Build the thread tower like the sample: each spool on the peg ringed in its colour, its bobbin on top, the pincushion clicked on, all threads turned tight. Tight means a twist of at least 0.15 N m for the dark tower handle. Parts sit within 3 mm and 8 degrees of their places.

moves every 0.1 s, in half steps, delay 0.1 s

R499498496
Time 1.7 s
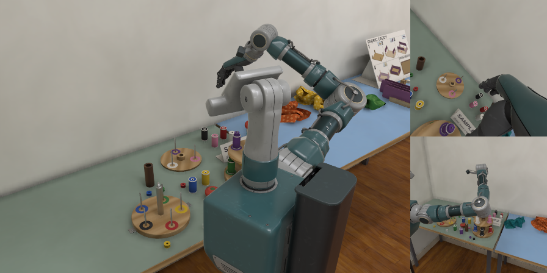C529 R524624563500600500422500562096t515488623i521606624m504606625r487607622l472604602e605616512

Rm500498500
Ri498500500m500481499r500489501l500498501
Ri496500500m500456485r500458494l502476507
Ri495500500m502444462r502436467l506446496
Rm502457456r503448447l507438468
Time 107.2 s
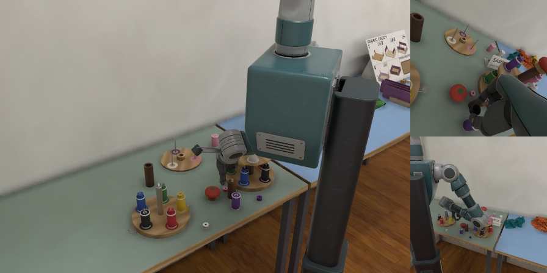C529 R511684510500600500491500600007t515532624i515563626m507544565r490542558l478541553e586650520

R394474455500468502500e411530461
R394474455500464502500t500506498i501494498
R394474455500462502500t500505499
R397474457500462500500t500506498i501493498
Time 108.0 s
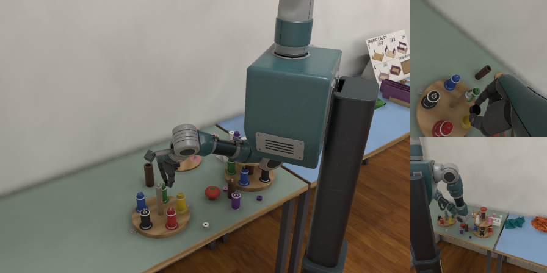C529 R468674492501600500443500582006t515532624i515563625m507544565r490542558l479541553e549657509

R424554467500462502500l500500499
R444562474498470502500m500501499
R471556484498484502500
R493540493498494502500
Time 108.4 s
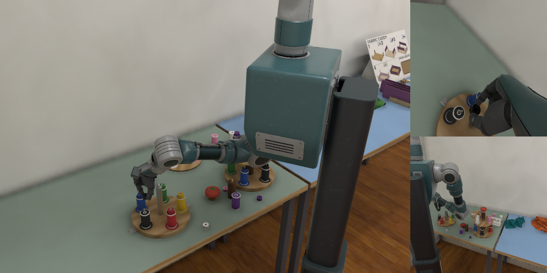C529 R452683486501600501424500565006t515533624i516563625m507545563r490543557l478541551e541655510

R501520496
hold
hold
hold
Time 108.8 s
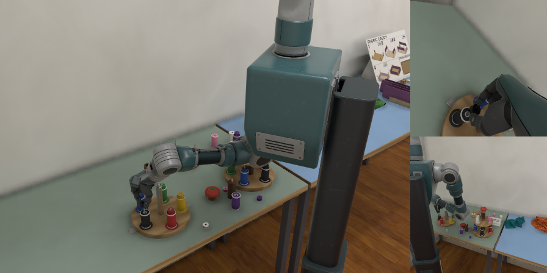C529 R450689485500600500422500563006t515533624i516563625m507545563r490543556l478541551e542655510

hold
hold
R504500497
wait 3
R502502498
R502506498
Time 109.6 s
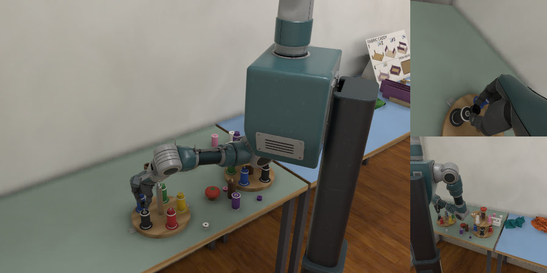C529 R451689485500600500422500563006t515533624i516563625m507545563r490543556l478541551e542655510

R504510497
R502512498
R502512498
R500510498
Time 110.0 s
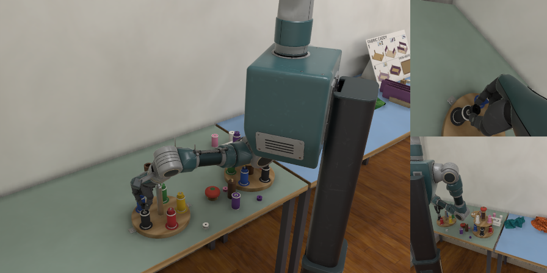C529 R451691485500600500422500563006t515533624i516563625m507545563r490543556l478541551e543656510

R502510498
R502512498
R502512498
R500512498
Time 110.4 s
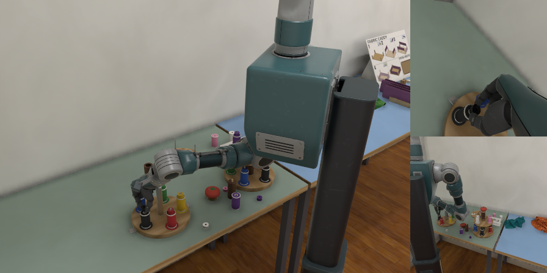C529 R451693485500600500422500563006t515533624i516563625m507545563r490543556l478541551e543656510

R500510498
R502510498
hold
hold
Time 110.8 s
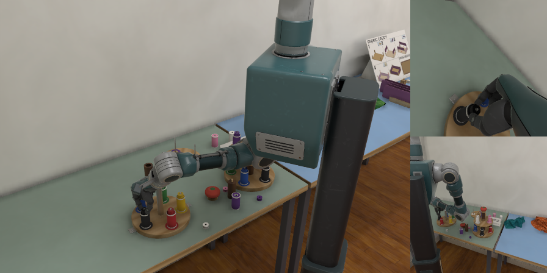C529 R451695485500600500422500563006t516533624i516563625m507545563r490543556l478541551e544656509

R502500498t500509497i501490497
Rt500504499i500496499
Rt500499500i500501500
Rt500499500
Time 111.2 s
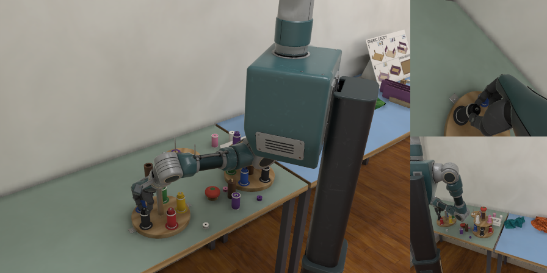C529 R451695485500600500422500563008t516531624i515564625m507545563r490543556l478541551e544656509

Rt500498500i500502500
Rt500498500i500502500
Rt500496500i500504500
Rt500495500i500504500m500499505r500499502l500500503
Rm500498507r500497504l500499503
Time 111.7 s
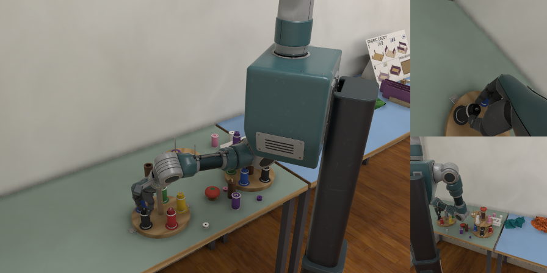C529 R451696485500600500422500563013t515528624i515567625m507545563r490543556l478541551e544656509

Rt500497500m500498507r500498506l501498506
R500496498m499500506r500499503
R500490498m499500505r500500502l500500503e493496507
R502488498m500500502r500500502l500500502
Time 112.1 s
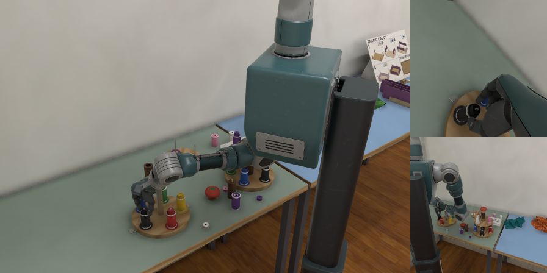C529 R451695485500600500422500563017t515525624i515569625m506543571r490541562l479539557e544656509

R502492498m500500502r500500503l500500502
hold
Rr500500502
Rr500500502
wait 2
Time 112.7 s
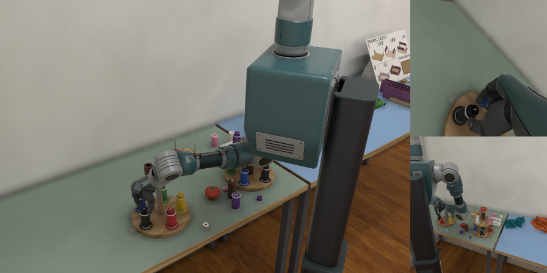C529 R451694485500600500422500563017t515525624i515569625m506543574r490541566l479539559e543656510

Rt500497501i500505501m500500504
Rt499486502i500516502m499504520
Rt500474501i504527501m498524542
Rt500469499i506526499m498547546
Rt501475497i506521497m499554530
